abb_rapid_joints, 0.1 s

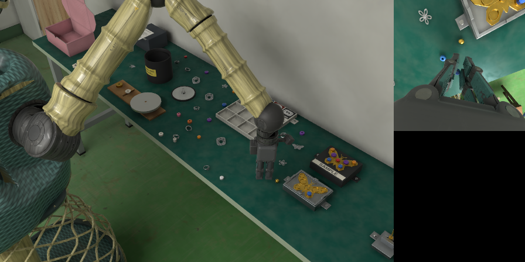R joints 133 6 -56 112 52 -47 -36, 500 -672 859, 0 1 -100, -80 -60 -1, 12. Torso joints 523. Camera -355 -1189 1923, 55 51 -66, 65 -76 -5
MoveAbsJ [132.6,6.4,-56.2,111.5,51.7,-47.2,-35.9], vmax, fine, tool0;
g_MoveTo 12.2;
Set_torso [523.2];

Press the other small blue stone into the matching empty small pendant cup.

MoveAbsJ [133.0,8.6,-56.0,107.8,48.2,-48.1,-41.4], vmax, fine, tool0;
g_MoveTo 0.3;
